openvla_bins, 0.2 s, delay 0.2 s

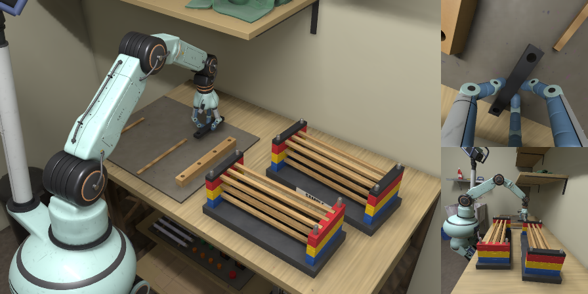R -47 -83 1727, 4 79 62, -77 -37 52, 25, tips 0 -25 147, 15 11 146, -15 11 145. Base. Camera 1033, -4 -79 -61

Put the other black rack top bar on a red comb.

128 122 124 128 128 128 19 128 128 128 128 128 128 128 128 128 128 128 128
